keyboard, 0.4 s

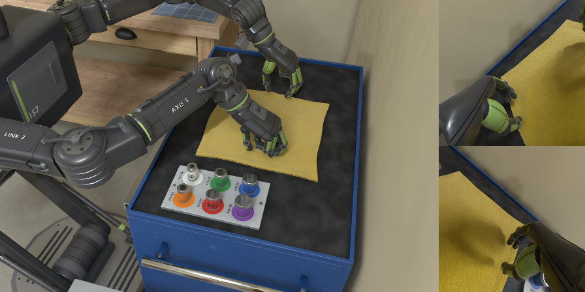R 96 677 693, -1 100 1, 97 1 -23, 36, tips 15 21 124, 24 72 125, 6 72 125, -10 40 67, -22 39 60. L 160 679 917, -1 100 1, -94 -1 35, 36, tips 15 -21 124, 24 -72 125, 7 -72 125, -10 -40 66, -22 -39 59. Base. Camera 1674, 0 70 72, 100 0 0

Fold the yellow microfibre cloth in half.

R> d1 f18 x1 L> d1 f18 s1
